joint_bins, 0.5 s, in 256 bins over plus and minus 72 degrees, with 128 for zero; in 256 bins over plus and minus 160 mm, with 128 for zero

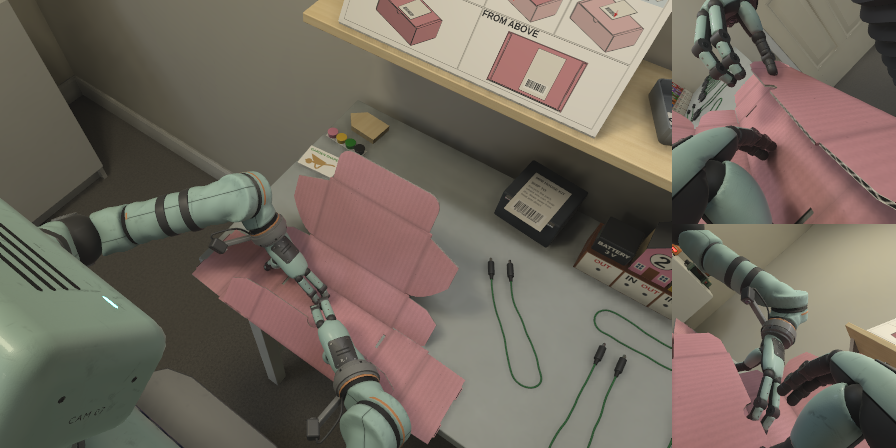R joints -1 14 -22 130 60 -58 -16, 365 -23 867, 34 49 -81, 46 66 59, 52, tips 13 8 105, 18 73 105, 3 73 105. L joints 36 35 -33 103 99 -90 -17, 419 86 806, -2 -3 -100, 0 100 -3, 81, tips 13 22 97, 18 -100 97, 3 -102 99. Torso joints 233. Base. Camera 118 -226 1653, 45 32 -83, 59 -81 0

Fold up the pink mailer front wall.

107 133 122 140 132 148 106 161 128 126 128 128 128 128 128 128 128 128 128 128 128 128 128 128 255 128 128 128 128 128 128 129 129 128 128 128 128 128
